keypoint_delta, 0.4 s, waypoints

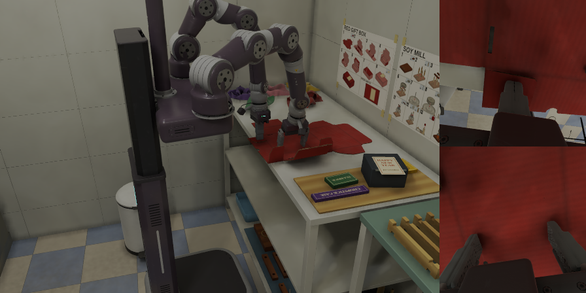R 272 751 1412, -6 98 20, 96 0 28, 94. L 148 747 1489, 2 100 -9, 28 -9 -95, 0. Base. Camera 768, -2 47 88, 100 3 0

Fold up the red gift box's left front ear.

R500507500499499499499499499 L499476502501501497498501507 B500500500
